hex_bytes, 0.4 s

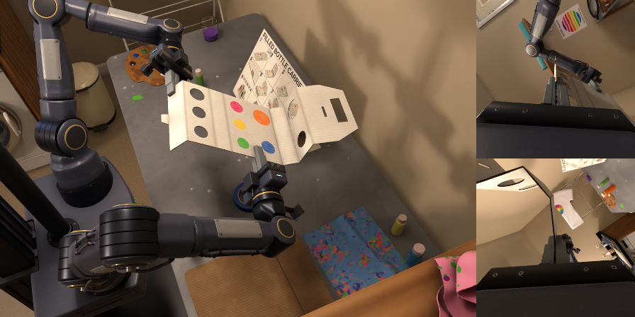R -15 794 613, -13 0 99, -57 82 -8, 1. L -211 709 744, 13 0 -99, 55 83 7, 1. Base. Camera 1250, -6 80 60, 100 8 0

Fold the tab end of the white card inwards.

800800800800800800FFF7FF7FF8058057FC7E8B02800800800
